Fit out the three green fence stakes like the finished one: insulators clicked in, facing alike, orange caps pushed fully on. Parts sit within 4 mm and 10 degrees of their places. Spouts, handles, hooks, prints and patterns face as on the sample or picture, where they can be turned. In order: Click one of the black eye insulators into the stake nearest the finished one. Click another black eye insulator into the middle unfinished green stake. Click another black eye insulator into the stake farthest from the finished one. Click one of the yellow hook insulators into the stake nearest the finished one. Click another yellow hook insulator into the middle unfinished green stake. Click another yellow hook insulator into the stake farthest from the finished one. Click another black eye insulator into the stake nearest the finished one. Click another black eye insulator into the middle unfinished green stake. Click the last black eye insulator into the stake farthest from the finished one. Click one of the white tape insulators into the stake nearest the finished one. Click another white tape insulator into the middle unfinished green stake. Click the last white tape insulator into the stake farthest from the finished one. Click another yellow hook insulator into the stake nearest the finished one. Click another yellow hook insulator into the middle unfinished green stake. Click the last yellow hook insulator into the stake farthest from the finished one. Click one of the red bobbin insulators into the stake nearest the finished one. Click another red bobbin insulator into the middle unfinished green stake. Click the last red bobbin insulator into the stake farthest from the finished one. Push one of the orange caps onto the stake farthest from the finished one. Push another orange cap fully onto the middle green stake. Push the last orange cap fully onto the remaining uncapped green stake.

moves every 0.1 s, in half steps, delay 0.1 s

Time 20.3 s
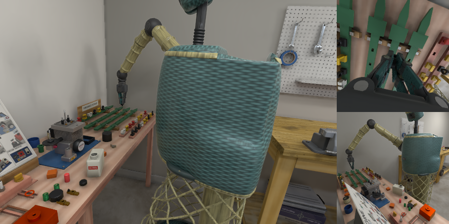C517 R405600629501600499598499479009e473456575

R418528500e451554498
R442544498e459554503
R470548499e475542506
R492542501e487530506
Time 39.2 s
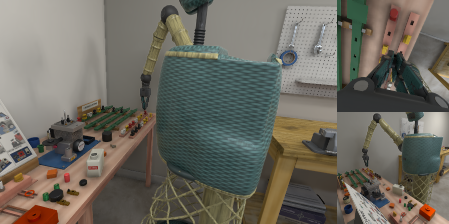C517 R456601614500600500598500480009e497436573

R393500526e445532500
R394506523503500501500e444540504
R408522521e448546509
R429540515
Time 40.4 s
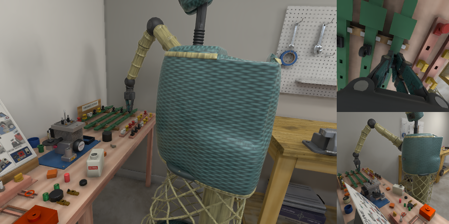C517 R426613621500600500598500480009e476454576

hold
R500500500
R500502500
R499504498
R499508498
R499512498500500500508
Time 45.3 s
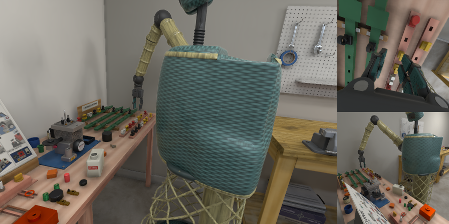C517 R446606616499600500598501480040e488443574

R515562495
R502552499
R500538500
R499522498
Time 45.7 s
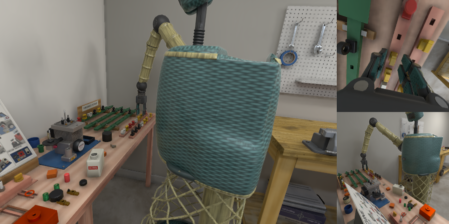C517 R451619615500600500598500480040e485450579

R499510498
hold
hold
hold
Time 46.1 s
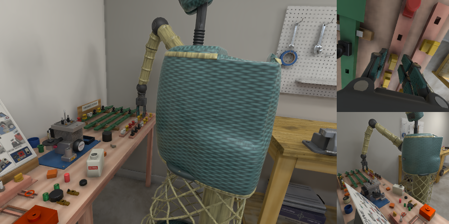C517 R451622615500600500598500479040e483453581

R499500498500500500460
hold
hold
hold
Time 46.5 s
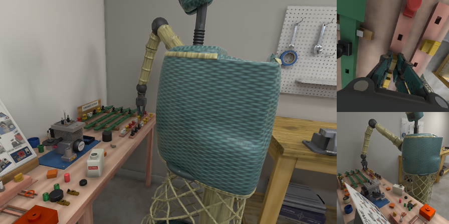C517 R451622615500600500598500480013e483453581

R502494499
R502472499e516480492
R499448498e525462481
R491420499e529446467
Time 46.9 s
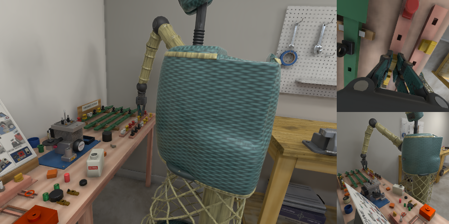C517 R451619615500600500598500479012e485451580

R476408498e526444458
R446424497e501464460
R417450498e473490465
R396478499e453512474
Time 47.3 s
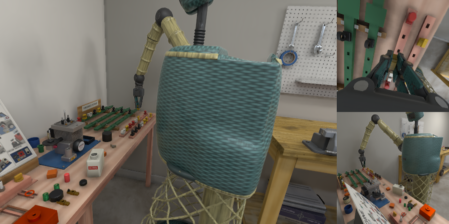C517 R443601615500600500598500480012e489441572

R392494499e444526483
R391500497e442532486
R391500497e445534487
R393500496e445538487
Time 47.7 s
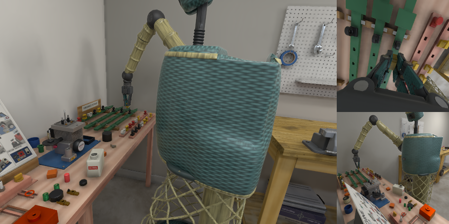C517 R420600614501600499598499480012e477445567

R391500497e445540487
R391504497e445546487
R398512497e446550491
R419532498e451554498
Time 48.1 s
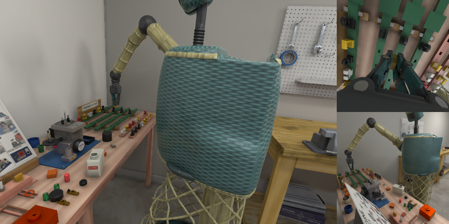C517 R396601614501600499598499480012e465454564

R445546500e459552503
R475548500e475542506
R494540500e488528508
R502524499e494514506
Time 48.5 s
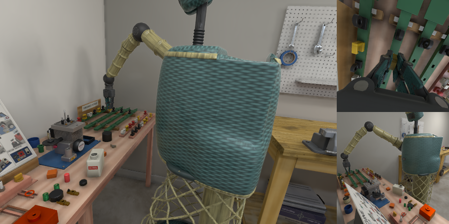C517 R386610614500600499598500479012e456466564

R502512499e497506503
Re499504503
hold
hold
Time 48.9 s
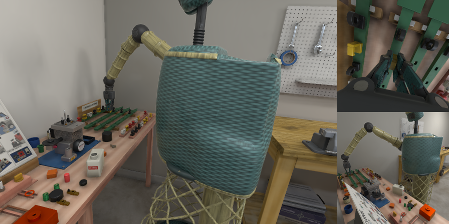C517 R386613614500600500598500479012e455468565

R502500499
hold
hold
R499502498
R501504496
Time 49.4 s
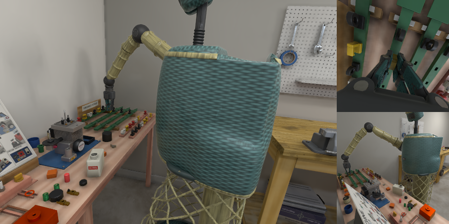C517 R386613614500600500598500479012e455468565

R499508496
R499510498502500499509
R500514500
R502516499500500500500
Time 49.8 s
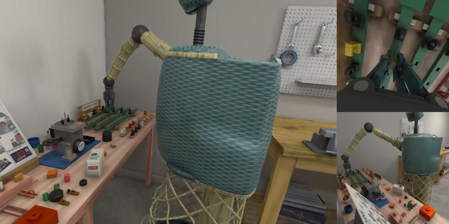C517 R386614613500600500598500479012e454469564

R502510499
hold
hold
hold
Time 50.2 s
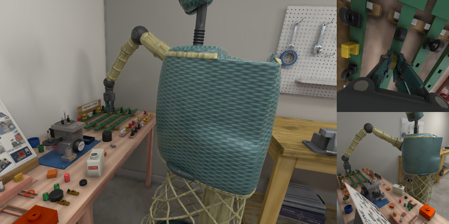C517 R386616614500600500598500479013e453470565

hold
R499518498
R499534498
R499546498
R500556500
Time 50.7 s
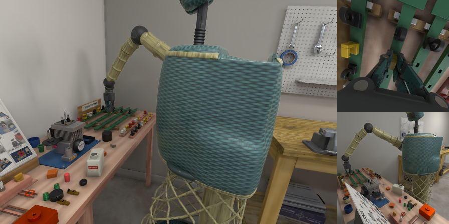C517 R386617613500600501598501479013e452471565

R500558500
R502554499
R502528499
R502502499
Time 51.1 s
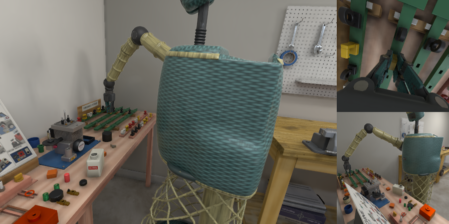C517 R386617614499600501598501479013e452472565

R502498499
R499496498
hold
hold
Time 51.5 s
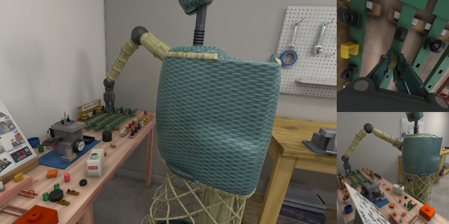C517 R386617614500600500598500479013e453471565

R500500500
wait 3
R500500500500500500527
hold
hold
